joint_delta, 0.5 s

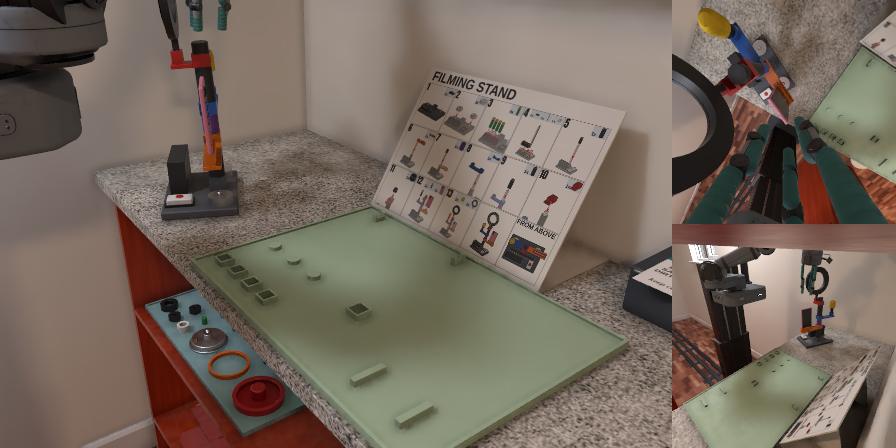R joints 66 -111 59 22 -40 127 109, 441 213 1254, -8 4 -100, 95 -30 -9, 42. Torso joints 977. Camera -2 -810 1386, 52 74 -43, 82 -57 -1

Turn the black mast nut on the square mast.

R195747540444498511637500
